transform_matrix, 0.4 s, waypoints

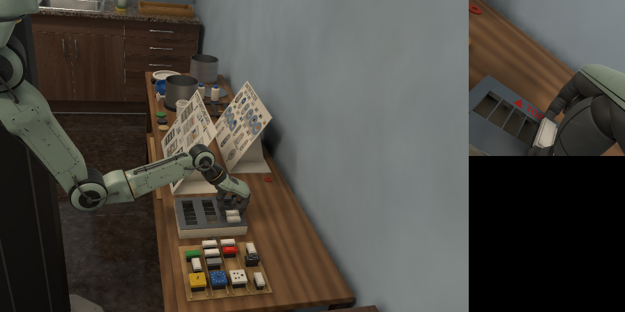R 210 624 62, 1 2 -100, 39 92 3, 27, tips 20 24 149, 20 86 150, 8 54 76, -13 52 68. Base. Camera 1085 -116 927, -67 55 -49, 58 81 12
matrix: -0.921 0.389 0.013 0.210 0.390 0.921 0.024 0.624 -0.002 0.027 -1.000 0.062; gripper: 0.027; thumb: 0.020 0.024 0.149; index: 0.020 0.086 0.150; middle: 0.008 0.054 0.076; ring: -0.013 0.052 0.068
base: 0.000 0.000 0.000

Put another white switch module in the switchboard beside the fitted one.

matrix: -0.925 0.379 0.014 0.210 0.380 0.925 0.022 0.621 -0.005 0.025 -1.000 0.084; gripper: 0.034; thumb: 0.020 0.018 0.148; index: 0.020 0.093 0.150; middle: 0.008 0.053 0.080; ring: -0.013 0.050 0.071
